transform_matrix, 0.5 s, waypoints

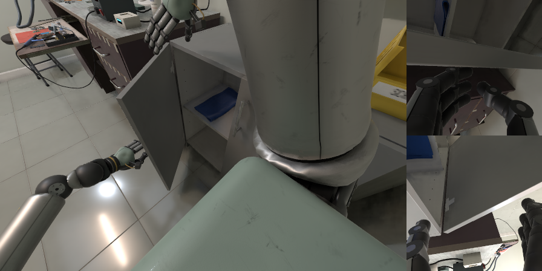R 567 -354 860, 48 13 -87, -7 99 11, 126, tips 0 -75 145, 23 74 147, 0 74 147, -23 74 147. L 549 -125 480, 21 -85 -49, -29 43 -86, 6, tips 0 13 145, 23 -11 146, 0 -11 146, -23 -11 146. Camera 108 -53 1032, 45 -44 -78, -69 -72 0
right matrix: -0.874 -0.071 0.480 0.567 -0.009 0.992 0.130 -0.354 -0.485 0.109 -0.868 0.860; gripper: 0.126; thumb: 0.000 -0.075 0.145; index: 0.023 0.074 0.147; middle: 0.000 0.074 0.147; ring: -0.023 0.074 0.147
left matrix: -0.935 -0.286 0.208 0.549 -0.319 0.426 -0.847 -0.125 0.154 -0.858 -0.490 0.480; gripper: 0.006; thumb: 0.000 0.013 0.145; index: 0.023 -0.011 0.146; middle: 0.000 -0.011 0.146; ring: -0.023 -0.011 0.146

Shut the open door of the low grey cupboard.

right matrix: -0.874 -0.071 0.480 0.567 -0.009 0.992 0.129 -0.354 -0.485 0.109 -0.868 0.860; thumb: 0.000 -0.076 0.145; index: 0.023 0.073 0.147; middle: 0.000 0.073 0.147; ring: -0.023 0.073 0.147
left matrix: -0.950 -0.268 0.158 0.479 -0.271 0.463 -0.844 -0.187 0.153 -0.845 -0.512 0.480
